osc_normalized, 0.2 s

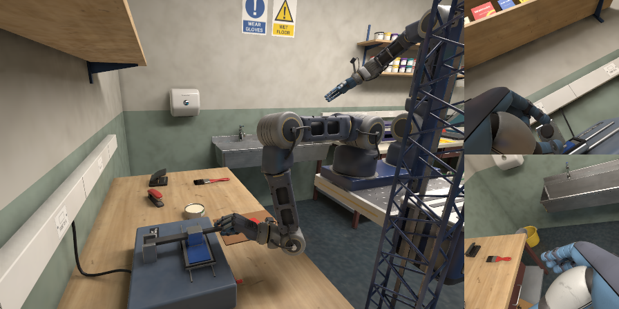R 568 -42 540, -12 87 -47, 89 -12 -44, 81, tips 13 -10 103, 18 89 104, 3 90 105, -11 90 102. L 181 649 139, 50 73 -46, 0 -53 -85, 14, tips 11 -20 104, 13 -56 106, 5 -38 53, -8 -36 47. Camera -428 813 565, 91 -30 -28, -31 -95 1

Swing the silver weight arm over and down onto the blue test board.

[0.000, 0.000, 0.000, 0.000, 0.000, 0.000, -1.00, 0.000, 0.000, 0.000, 0.000, 0.000, 0.000, 0.000, 0.000, 0.000, 0.000, 0.000, 0.000, -0.003, -0.117, 0.037, 0.000, 0.000, 0.000, -0.03, 0.005, 0.049, 0.003, -0.003, -0.105, -0.007, 0.000, 0.010, 0.036, 0.000, 0.003, 0.013]
